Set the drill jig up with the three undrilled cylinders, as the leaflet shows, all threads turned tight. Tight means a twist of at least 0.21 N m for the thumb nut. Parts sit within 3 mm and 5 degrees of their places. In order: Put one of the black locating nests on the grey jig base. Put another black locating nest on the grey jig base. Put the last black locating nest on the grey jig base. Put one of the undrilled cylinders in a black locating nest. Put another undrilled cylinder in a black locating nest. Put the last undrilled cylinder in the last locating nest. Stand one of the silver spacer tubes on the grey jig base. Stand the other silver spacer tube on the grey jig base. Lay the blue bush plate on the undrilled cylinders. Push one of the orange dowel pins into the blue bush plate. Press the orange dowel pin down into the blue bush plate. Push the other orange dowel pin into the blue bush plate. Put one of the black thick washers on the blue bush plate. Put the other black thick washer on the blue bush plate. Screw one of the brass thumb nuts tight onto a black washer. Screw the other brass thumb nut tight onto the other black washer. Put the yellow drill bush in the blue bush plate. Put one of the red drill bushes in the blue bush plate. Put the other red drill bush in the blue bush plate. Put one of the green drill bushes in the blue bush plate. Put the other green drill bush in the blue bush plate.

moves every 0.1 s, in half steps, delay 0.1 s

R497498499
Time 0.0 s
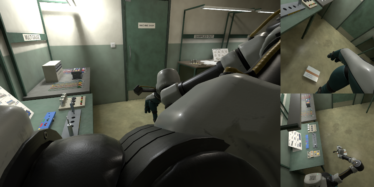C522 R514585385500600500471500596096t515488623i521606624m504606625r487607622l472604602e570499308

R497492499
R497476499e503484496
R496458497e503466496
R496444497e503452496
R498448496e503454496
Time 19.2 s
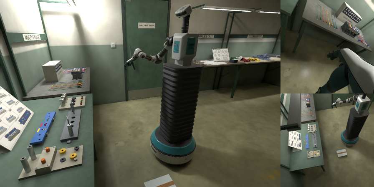C522 R467593668500600500401500511096t515488623i523606624m506606625r490540567l479538560e557570710

B536483539
B541481543
B544480547
B548478550
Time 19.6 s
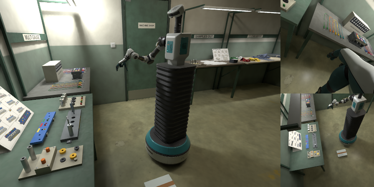C522 R445593653500600500400500500096t515488623i523606624m506606625r490540567l479538560e531570705

B551477554
B552476555
B554476557
B555475558
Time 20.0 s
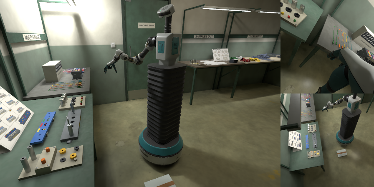C522 R420593631500600500401500486096t515488623i523606624m506606625r490540567l479538560e495570692

B557475560
B556475560
B557475559
B554475557
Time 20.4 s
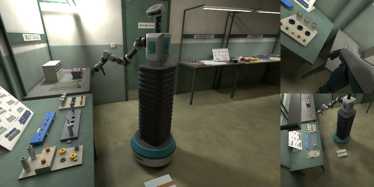C522 R392593595500600500405500468096t515488623i523606624m506606625r490540567l479538560e458570672

B553476555
B551476555
B548478551
B546479549
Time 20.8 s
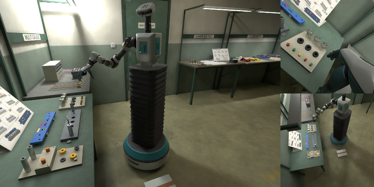C522 R374593561500600500412500453096t515488623i523606624m506606625r490540567l479538560e426571648

B542481544
B538482540
B533484535
B528486530
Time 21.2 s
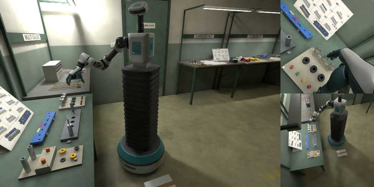C522 R363593533500600500418500442096t515488623i523606624m506606625r490540567l479538560e404571624

B523489526
B518491520
B513493514
B508496508
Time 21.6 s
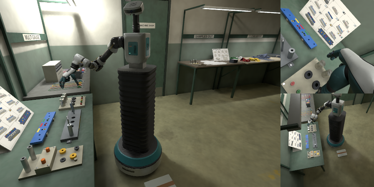C522 R360593517500600500422500437096t515488623i523606624m506606625r490540567l479538560e392570610

hold
hold
hold
hold
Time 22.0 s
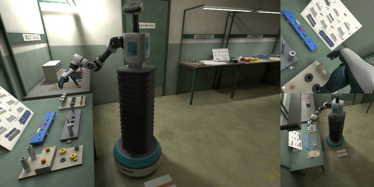C522 R359593515500600500423500436096t515488623i523606624m506606625r490540567l479538560e390570607

hold
R504512485500496500500t500502501i500497501m500498500
R511528472500490500500t500512501i500485501m500488500
R520546459500486500500t500511501
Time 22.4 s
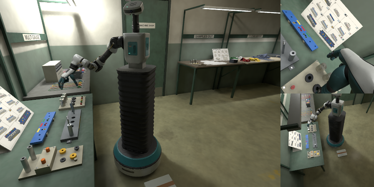C522 R359594514500600500424500435096t515490624i523603625m506605625r490540567l479538560e391572606

R523560455501482502500t500513500i501490500m500488500
R510578475501478502500t500512500i501490500m500488500
R493588504501474502500t500513500i500489500m500488500
R478586533500476500500t500506500i500491500m500489500
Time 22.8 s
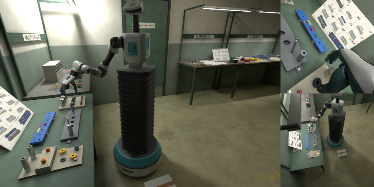C522 R362608507500600501433500425064t515507624i524585626m506587625r490540567l479538560e404584597

R475572544498480501500t500504500m500495500
R483556533498486501500t500503500m500497500
R495544516t500509499i499495499m500496499r500501498l500501499
R503524501500498500500t500502500i500500499m501499500r500500499
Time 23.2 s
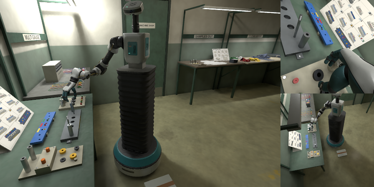C522 R358621514500600500443500418052t515513624i524579626m506580625r490540567l479538560e401579609

Ri500501500
Rr500500501
hold
hold
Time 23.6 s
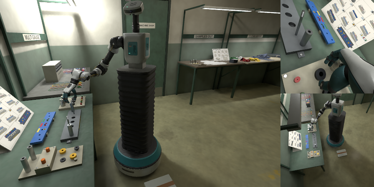C522 R358624514500600500444500417048t515515624i524578625m507579625r490540566l478539559e402580609

hold
R502508499
R503520501
R503528501
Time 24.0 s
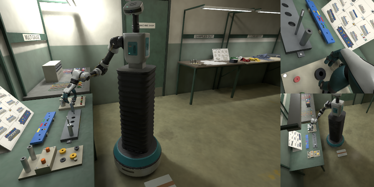C522 R358625514500600500444500417049t515515624i524578625m507579625r490540566l478539559e402580609

R503526501
R502522499
R504514498
R502506499
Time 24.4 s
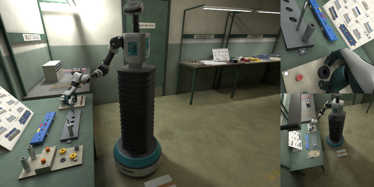C522 R358631514500600500444500417049t515515624i524578625m507579625r490540566l478539559e405583608

hold
hold
Rm499500500
hold
hold
Rm500501500
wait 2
R500498500t500505500i500495500m500495500
hold
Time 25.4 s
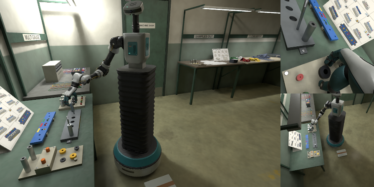C522 R358631514500600500444500417049t515515624i524578625m506579625r490540566l478539559e406583607

Rt500505500i500495500m500495500
Rt500504500i500495500m500495500
Rt500504500i500495500m500495500
Rt500504500i500495500m500495500
